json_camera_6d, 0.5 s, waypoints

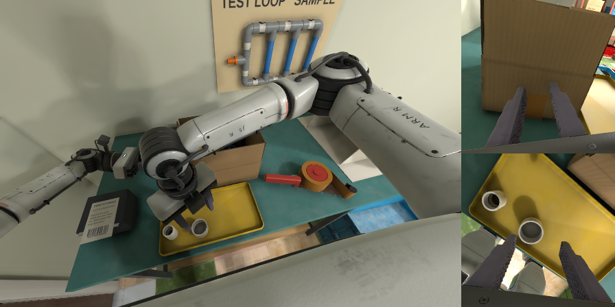R -87 170 421, 4 66 75, 73 -53 43, 66. L -207 32 560, 96 3 29, 24 50 -83, 35. Base. Head -14 50. Camera 1337, 0 -64 -77
{"right": {"position": [-0.087, 0.170, 0.421], "rotation": [-0.686, -0.529, 0.499, 0.726, -0.534, 0.433], "gripper": 0.066}, "left": {"position": [-0.207, 0.032, 0.560], "rotation": [0.165, -0.867, -0.471, 0.236, 0.498, -0.834], "gripper": 0.035}, "base": [0.000, 0.000, 0.000], "head": [-0.245, 0.874]}

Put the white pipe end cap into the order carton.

{"right": {"position": [-0.096, 0.191, 0.428], "rotation": [-0.707, -0.509, 0.491, 0.707, -0.544, 0.452], "gripper": 0.066}, "left": {"position": [-0.207, 0.032, 0.560], "rotation": [0.165, -0.867, -0.471, 0.236, 0.498, -0.834], "gripper": 0.035}, "base": [0.000, 0.000, 0.000], "head": [-0.245, 0.874]}
